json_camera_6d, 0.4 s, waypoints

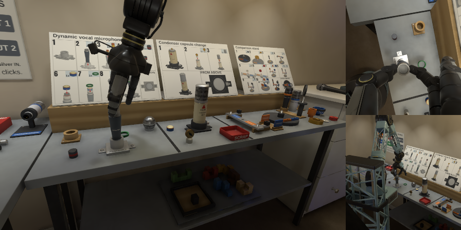R -172 -27 513, -36 88 31, -11 -37 92, 23, tips 0 -24 175, 30 103 174, 0 22 177, -30 95 176. Camera 293, 3 -94 -33
{"arm": {"position": [-0.172, -0.027, 0.513], "rotation": [-0.926, -0.298, -0.231, -0.109, -0.374, 0.921], "gripper": 0.023, "thumb": [0.000, -0.024, 0.175], "index": [0.030, 0.103, 0.174], "middle": [0.000, 0.022, 0.177], "ring": [-0.030, 0.095, 0.176]}}

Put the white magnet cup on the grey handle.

{"arm": {"position": [-0.172, -0.030, 0.512], "rotation": [-0.930, -0.290, -0.227, -0.110, -0.369, 0.923], "gripper": 0.009, "thumb": [0.000, 0.001, 0.164], "index": [0.030, 0.107, 0.170], "middle": [0.000, -0.016, 0.159], "ring": [-0.030, 0.095, 0.177]}}
